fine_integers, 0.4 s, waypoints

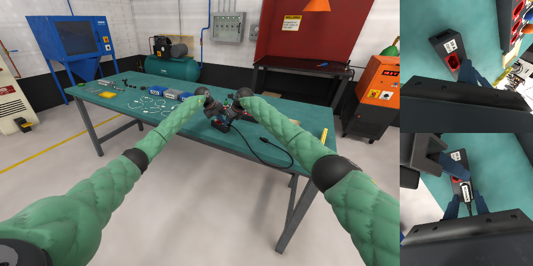R 1016 226 60, 21 37 -90, 88 -48 0, 34. L 1044 268 55, 31 -51 -80, 42 -69 59, 0. Camera 143 37 573, 77 32 -55, 38 -92 0
101626,22573,5979,-24661,-14628,-5541,3396,104380,26758,5494,24283,6786,2289,0

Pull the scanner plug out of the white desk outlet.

101801,22592,5791,-24666,-14615,-5506,3396,104486,26613,3419,24439,6894,2152,0
